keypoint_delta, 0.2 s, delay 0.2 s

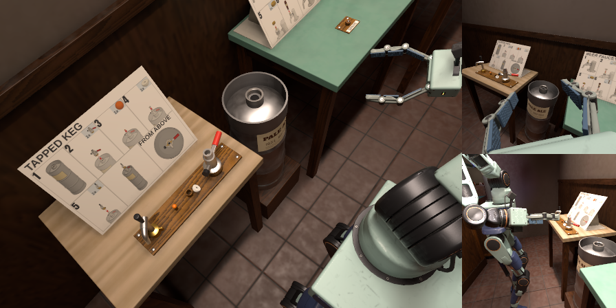R 287 641 571, -92 24 30, 20 -38 91, 106. Base. Camera 894, -11 86 49, 99 12 0

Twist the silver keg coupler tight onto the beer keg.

R412480499540534484482578420 B500500500
